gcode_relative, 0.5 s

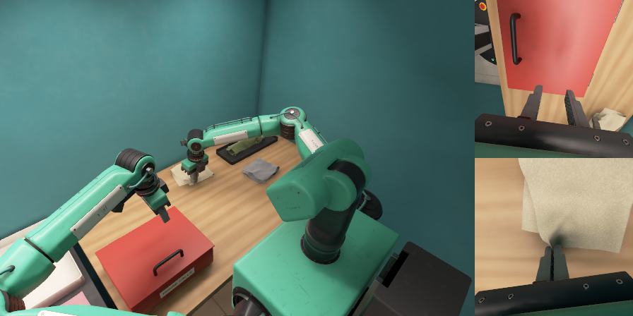R 693 -130 32, 8 6 -99, 11 -99 -5, 2. L 472 140 209, 0 -19 -98, 100 -3 1, 36. Base. Camera -63 374 841, 56 -56 -61, -69 -72 3

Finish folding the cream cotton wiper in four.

T1 G91 G1 X3.2 Y-10.6 Z21.9 A4.1 B-1.1 C9.7 S3.0
T2 G91 G1 X81.1 Y-44.9 Z-11.9 A-3.3 B0.0 C-2.3 S36.4
